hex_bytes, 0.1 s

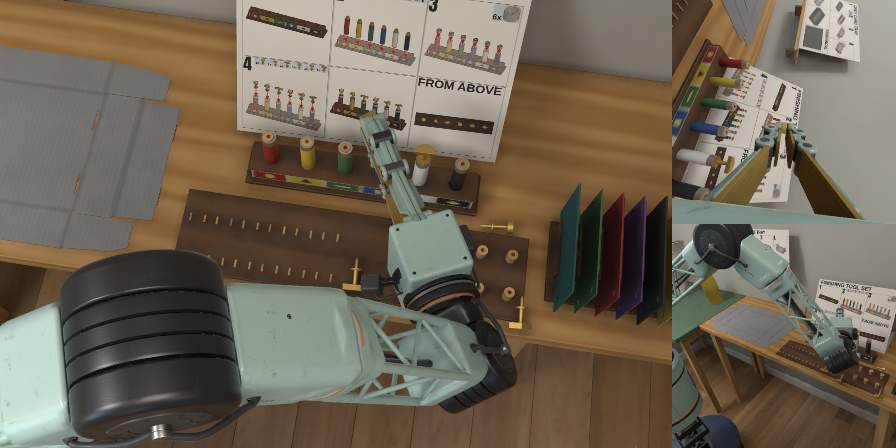R 50 1042 516, -29 13 95, -3 -99 13, 8. Base. Camera 1278, 0 94 35, 100 0 0

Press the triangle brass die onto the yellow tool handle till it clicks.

8C779B8C17B69017E4FFF800800800
